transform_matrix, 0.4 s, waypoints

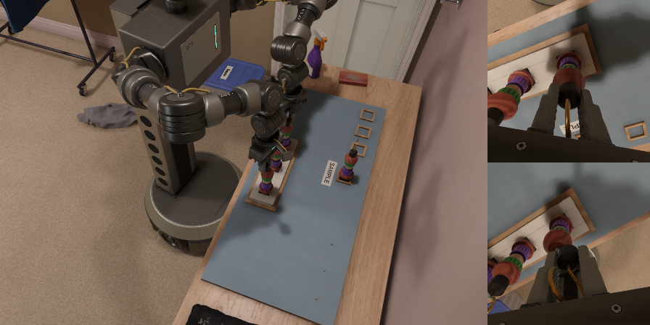R 497 -207 206, 0 0 -100, -14 -99 0, 23. L 460 12 185, 0 0 -100, 41 91 0, 23. Camera 825 -878 1236, -31 51 -81, 86 52 0
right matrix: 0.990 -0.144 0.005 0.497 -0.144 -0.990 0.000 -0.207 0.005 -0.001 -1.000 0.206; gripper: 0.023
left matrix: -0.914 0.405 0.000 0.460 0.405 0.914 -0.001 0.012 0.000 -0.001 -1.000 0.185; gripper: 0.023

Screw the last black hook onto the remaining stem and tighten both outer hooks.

right matrix: 0.979 -0.202 -0.006 0.488 -0.202 -0.979 0.002 -0.189 -0.007 -0.001 -1.000 0.209; gripper: 0.013
left matrix: -0.914 0.405 0.001 0.460 0.405 0.914 0.001 0.012 0.000 0.001 -1.000 0.184; gripper: 0.013
